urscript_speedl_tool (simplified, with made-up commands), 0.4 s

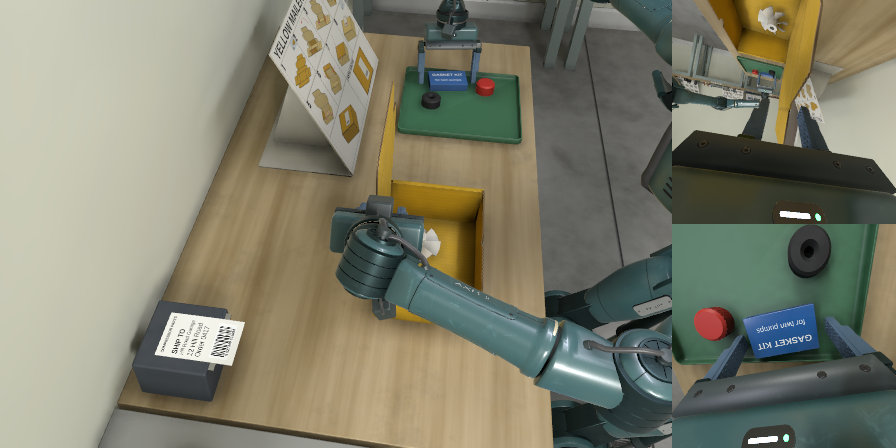R 253 891 1333, 1 98 -21, -100 1 0, 108. L 62 662 662, 13 49 86, -99 -1 15, 40. Base. Camera 909, 0 72 70, 100 0 0

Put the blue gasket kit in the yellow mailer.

right: speedl(in_tool([0.001, 0.000, 0.001, 0.00, 0.00, 0.00]), a=5)
right: rq_move(97)
left: speedl(in_tool([0.000, 0.000, 0.000, 0.00, 0.00, 0.00]), a=5)
left: rq_move(162)
set_base([0.000, 0.000, 0.000])
